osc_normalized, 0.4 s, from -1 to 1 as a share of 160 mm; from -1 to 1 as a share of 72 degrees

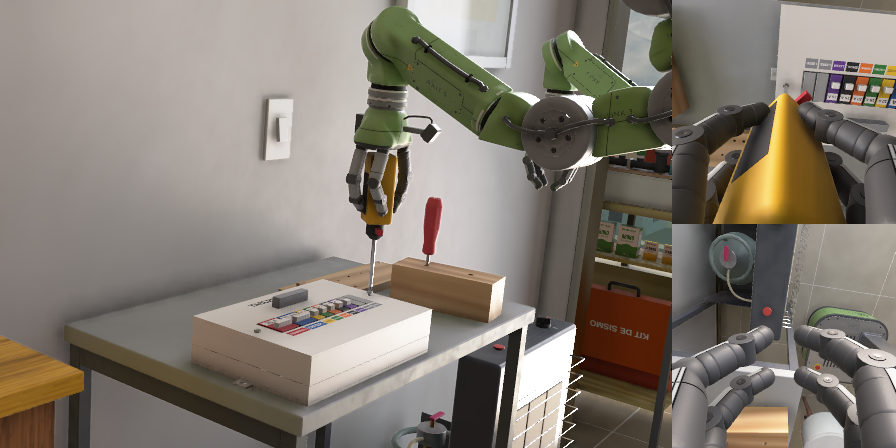R 439 -372 1050, 0 0 -100, -98 -18 0, 14, tips 19 -15 146, 18 15 147, -18 15 147, -18 -16 147. L 482 182 1056, 2 -2 -100, -6 100 -2, 19, tips 20 17 145, 18 -18 145, -18 -17 145, -18 18 145. Base. Camera -272 1338 1313, 57 -79 -21, -80 -59 8

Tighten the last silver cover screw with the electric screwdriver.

[0.000, 0.000, 0.000, 0.000, 0.000, 0.000, 0.78, 0.000, 0.000, 0.000, 0.000, 0.000, 0.000, 0.000, 0.000, 0.000, 0.000, 0.000, 0.000, -0.007, 0.003, -0.033, 0.000, 0.000, 0.000, 0.94, 0.000, 0.000, 0.000, 0.000, 0.000, 0.000, 0.000, 0.000, 0.000, 0.000, 0.000, 0.000, 0.000, 0.000, 0.000]
